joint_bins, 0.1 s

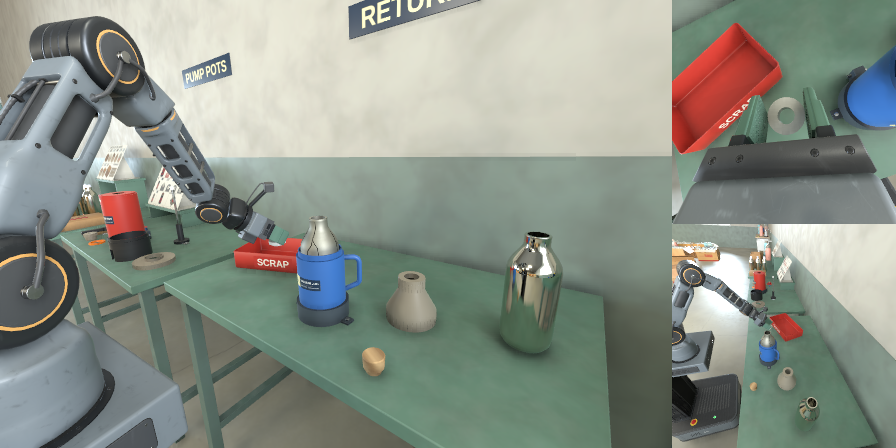R joints -22 29 115 -105 34 -45, 587 100 163, 76 -28 -58, -35 -94 0, 45. Torso joints 462. Camera 21 -468 399, 80 54 -26, 55 -84 -4

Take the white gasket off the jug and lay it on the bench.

128 140 127 109 130 146 109 128
